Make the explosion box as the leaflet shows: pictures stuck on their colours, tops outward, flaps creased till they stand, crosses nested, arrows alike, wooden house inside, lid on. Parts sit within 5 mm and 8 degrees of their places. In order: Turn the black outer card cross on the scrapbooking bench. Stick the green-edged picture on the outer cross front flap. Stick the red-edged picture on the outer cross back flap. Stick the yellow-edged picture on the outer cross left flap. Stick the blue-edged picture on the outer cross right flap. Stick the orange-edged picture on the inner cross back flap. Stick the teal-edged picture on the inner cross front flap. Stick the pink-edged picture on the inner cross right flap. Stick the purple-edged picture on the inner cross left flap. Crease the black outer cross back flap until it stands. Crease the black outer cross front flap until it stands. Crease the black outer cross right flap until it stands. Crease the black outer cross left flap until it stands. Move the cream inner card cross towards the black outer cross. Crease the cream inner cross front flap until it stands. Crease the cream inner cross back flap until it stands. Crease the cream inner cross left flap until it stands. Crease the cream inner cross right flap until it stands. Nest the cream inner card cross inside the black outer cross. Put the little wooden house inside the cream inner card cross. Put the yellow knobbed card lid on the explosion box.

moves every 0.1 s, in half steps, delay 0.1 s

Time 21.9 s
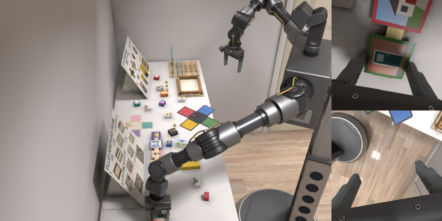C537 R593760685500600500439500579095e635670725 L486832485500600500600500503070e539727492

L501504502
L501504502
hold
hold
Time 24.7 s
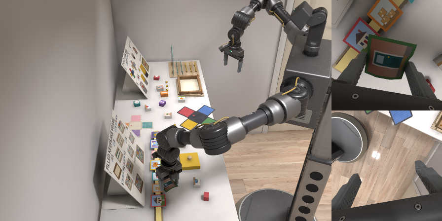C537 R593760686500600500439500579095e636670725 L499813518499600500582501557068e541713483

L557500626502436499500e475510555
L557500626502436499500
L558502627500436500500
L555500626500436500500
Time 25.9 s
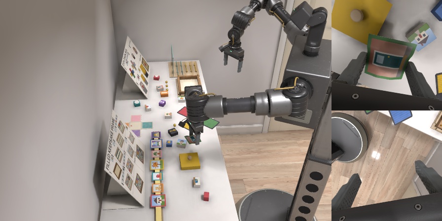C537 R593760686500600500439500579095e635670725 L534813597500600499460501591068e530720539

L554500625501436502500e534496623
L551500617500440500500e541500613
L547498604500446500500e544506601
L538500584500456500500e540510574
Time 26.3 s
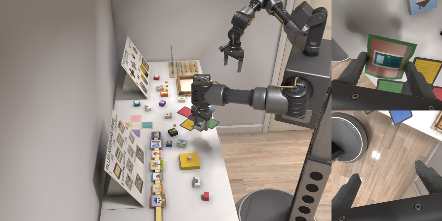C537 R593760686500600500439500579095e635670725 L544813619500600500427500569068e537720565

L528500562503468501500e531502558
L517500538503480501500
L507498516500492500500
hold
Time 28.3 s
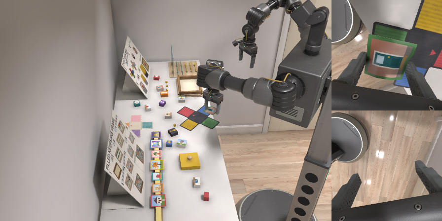C537 R615760698500600500456500590095e665670728 L563813655500600500423500564068e547721602

hold
R499500498
hold
hold
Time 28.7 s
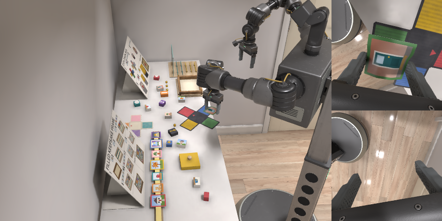C537 R615760698500600500456500590095e665670728 L563813655500600500423500564068e547721602

L500498497
L501498494
hold
hold
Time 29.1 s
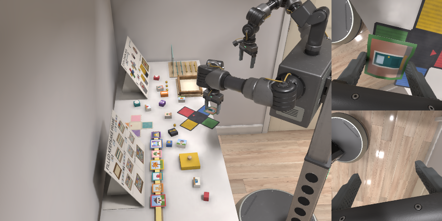C537 R615760698500600500456500590095e665670728 L563813655500600500423500564068e546721602

L499500498
hold
hold
L498518501
L497538502
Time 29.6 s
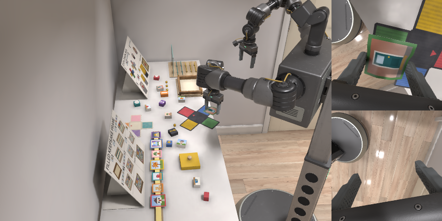C537 R615760698500600500456500590095e665670728 L563813654500600500423500564068e546721602

L497554502
L497562502
L497560502
L498554501
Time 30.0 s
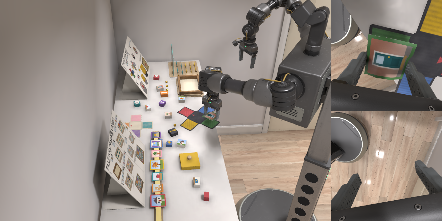C537 R615760698500600500456500590095e665670728 L562825655500600499423501564068e549727603

L500544500
L502534499501500502509
L500520500
hold
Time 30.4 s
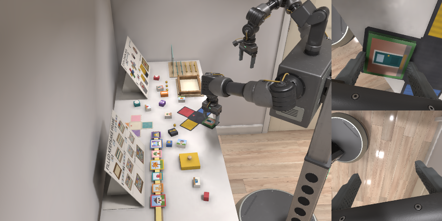C537 R615760698500600500456500590095e665670728 L562834655500600500423500564076e552734603

hold
hold
L500492497
L500486500502500499460
L502488503500500500460
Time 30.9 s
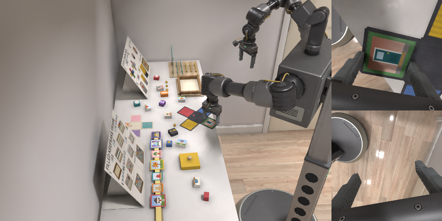C537 R615760698500600500456500590095e665670728 L562833655500600500423500564077e552734603

L506494505500500500460
L506498505500500500460
L501500502500500500460
L500500500500500500470
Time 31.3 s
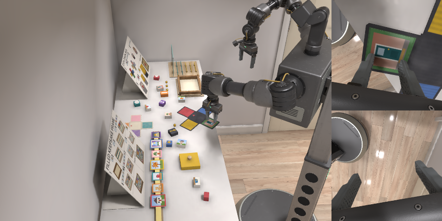C537 R615760698500600500456500590095e665670728 L563832656500600500423500564035e552733604

hold
hold
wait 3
L500506500
L499512498
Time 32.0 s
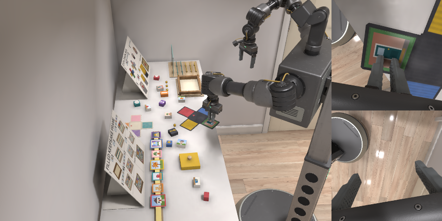C537 R615760698500600500456500590095e665670728 L563832656500600500423500564012e552733604

L500514500
L500510500
hold
hold
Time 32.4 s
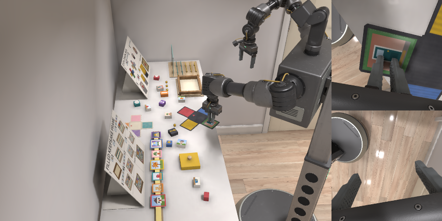C537 R615760698500600500456500590095e665670728 L563834656500600500423500564013e553735604

L499498496
L494492492
L484492482
L477496472
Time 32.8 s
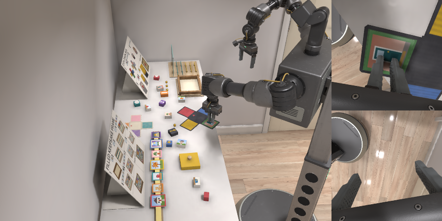C537 R615760698500600500456500590095e665670728 L563833655500600500423500564012e552734603

L484504477
L491510491
L499510498
hold
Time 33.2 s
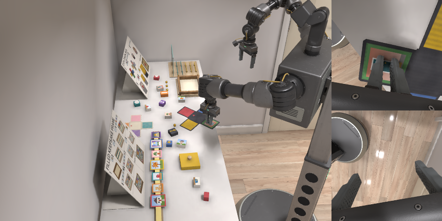C537 R615760697500600500456500590095e665670728 L559834651500600500423500564012e549734600

hold
hold
L501482502e495480504
L500454500
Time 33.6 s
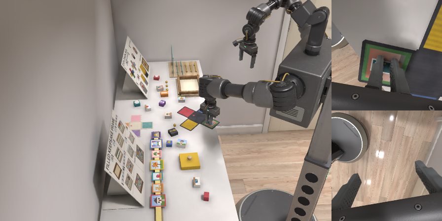C537 R615760698500600500456500590095e665670728 L559834651500600500423500564012e549735600

L498420497
L498400487
L490390465e454418467
L478392439e445404448
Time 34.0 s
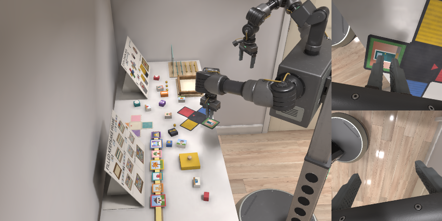C537 R615760698500600500456500590095e665670728 L559820651500600501423499564012e543724598

L470398418e441404432
L469406406e446404418
L469412402e453406411
L468410400e464398405
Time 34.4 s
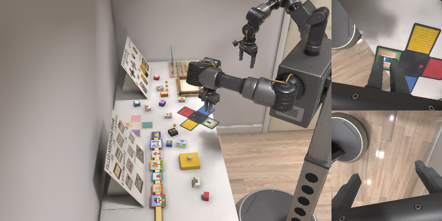C537 R615760698500600500456500590095e665670728 L554799636499600501423499564012e532705584

L469412399e473414404
L469412399e477426393
L469412402e487424389
L467416403e501418391
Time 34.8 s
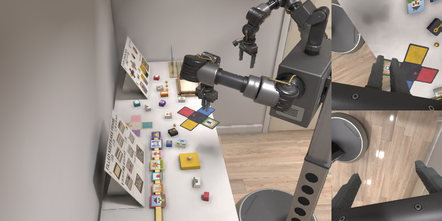C537 R615760698500600500456500590095e665670728 L547780615499600501423499564012e526687563

L471420412e507428397
L477432423e508450408
L482450441
L486466461
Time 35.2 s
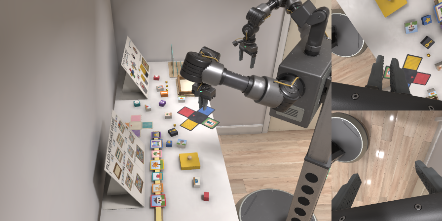C537 R615760697500600500456500590095e665670728 L542764597500600501423499564012e526673542

L492482481
hold
hold
hold
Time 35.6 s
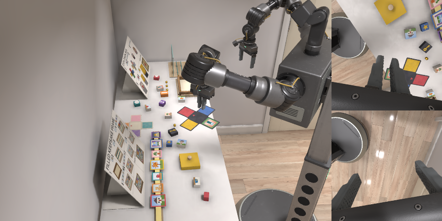C537 R615760697500600500456500590095e665670728 L540760592500600501423500564012e527671535

L502500499
B503500497
B512500489
B526500478
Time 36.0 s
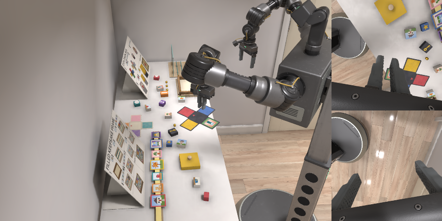C537 R615759698500600500456500590095e665670728 L540760592500600500424500565012e527671536

B539499468
L491504512 B549498458
R496506511 L493504511 B556498452
B561497450
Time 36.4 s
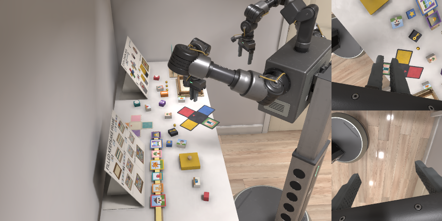C537 R614759711500600500465500594095e666670737 L529759613500600501430499571012e511671559

B562497448
L504498501 B559497450
B553498456
L503498497 B547498461
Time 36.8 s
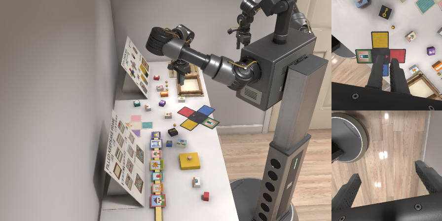C537 R615760733500600500478500598095e671670752 L516760647500600500440500580012e489671600

B535499470
R502496494 B523499481
R501496491 L502496490 B510500494
L504496488 B508500510
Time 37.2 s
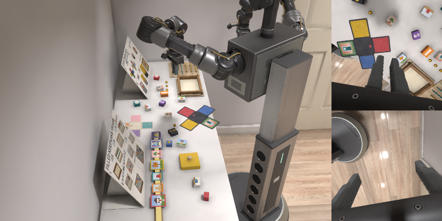C537 R617760751500600499489501599095e674670761 L510760677500600500450500586012e479671627

B516500528
R494498498 B525501542
L488508509 B527501547
B523501539
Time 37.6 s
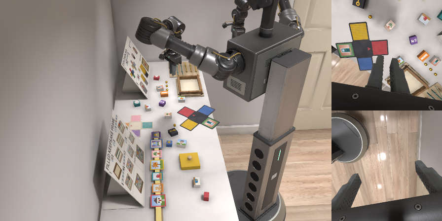C537 R605759753499600500482499598095e660670769 L504759671499600501444499583012e475671622

R500500500 B513500521
B502500510
L518490489 B495500513
B490500526
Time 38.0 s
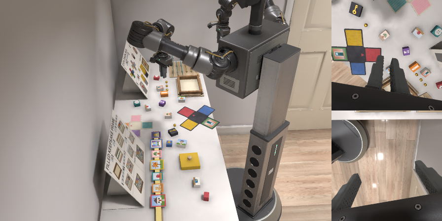C537 R588760758501600499474501597095e644669777 L493761668501600500437501578012e472671614

B486499539
L490506499 B483499551
R487502501 B481499560
L497500497 B479499566
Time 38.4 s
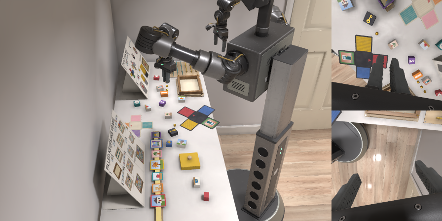C537 R583759750499600500465500594095e632670775 L497759653499600500431499572012e479671594

B477498571
L509494496 B476498574
R503498498 L503498498500498500500 B475498573
B477498569
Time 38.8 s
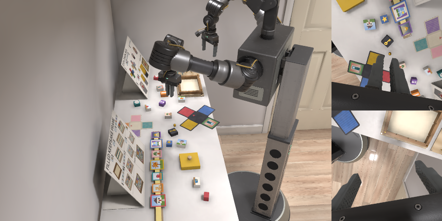C537 R563759731500600500444500583095e608670768 L503759616500600500415500553012e498671558

B479498567
B481499559
B483499550
B487499539
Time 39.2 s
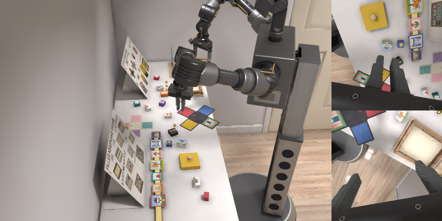C537 R551760711500600500428500570095e588670756 L515760586500600500406500534012e523671529

L501498504 B491499528
R499502504 L497500505 B496500514
L495502507
hold
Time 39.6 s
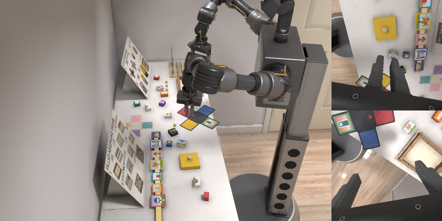C537 R548759702500600500423500564095e580670751 L524759575500600501403500526012e535671518

L498500502500502500500
R504498499
hold
hold
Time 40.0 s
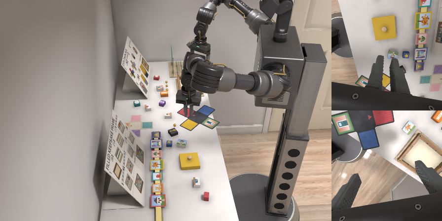C537 R547760703500600499423500563095e580670751 L523760576500600500404500527012e535671519

hold
R498502502
hold
hold
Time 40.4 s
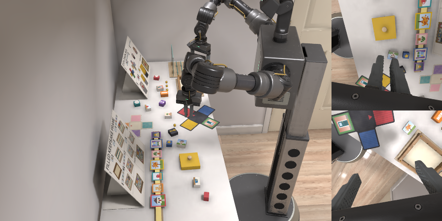C537 R548760703500600500423500563095e580670751 L523760575500600500404500527012e535671518

L490514482500498500540
L478530462500494500540
L466550440500492500540
L454562423500490500540
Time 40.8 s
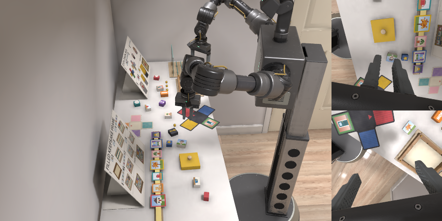C537 R548760703500600500423500563095e580670751 L521762572500600500403500525028e535673516

L448574411500488500535
L444578405500488500500e515552452
L444580401500486502500e516548458
L442578401498486502500
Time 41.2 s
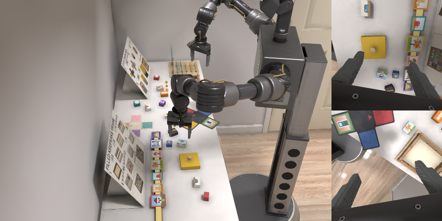C537 R548760703500600500423500563095e580670751 L510777555501600501402501517077e538685505

L442580403498486502500
L442582401500486502500e509564474
L442582401500486502500e505564483
L442578403498488500500
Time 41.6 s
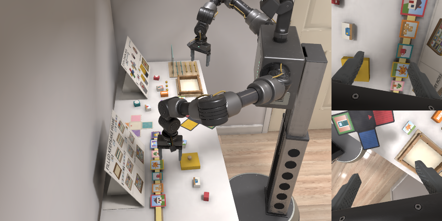C537 R548760703500600500423500563095e580670751 L499794534501600501400501507077e540696499

L446572413498488502500
L452562424498490502500
L464546444500492502500e492546512
L474530462
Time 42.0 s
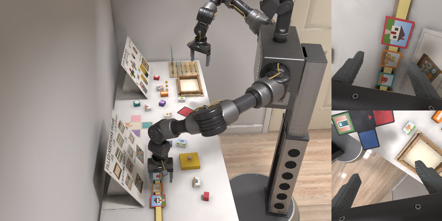C537 R548760703500600500423500563095e580670751 L488809515501600500400501499077e538707501

L486516480500496502500
hold
hold
hold
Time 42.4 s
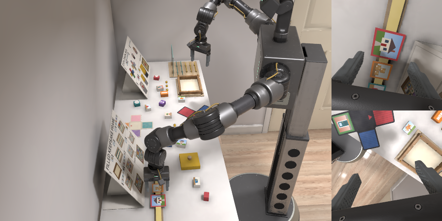C537 R548760703500600500423500563095e580670751 L485813510500600501400500496077e537712502

hold
hold
L500524500
L500550500500502500500
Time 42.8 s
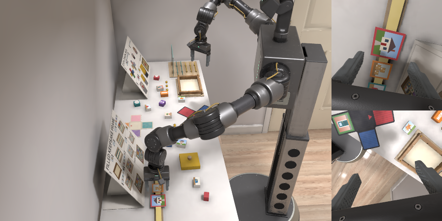C537 R548760703500600500423500563095e580670751 L485813510500600500400500496077e537711502

L500568500
L500568500
L500560500498500500500
L500548500
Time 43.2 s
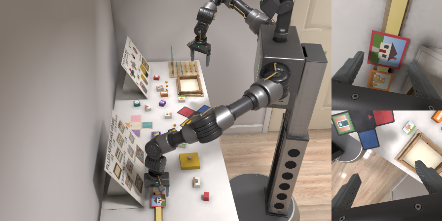C537 R548760703500600500423500563095e580670751 L484825510500600500400500497077e535720506

L500526502
hold
hold
hold
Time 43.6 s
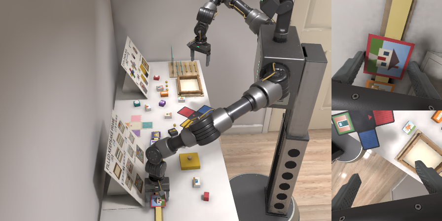C537 R548760703500600500423500563095e580670751 L484832510500600499400500497077e534725509

hold
L500500500500500500490
hold
hold
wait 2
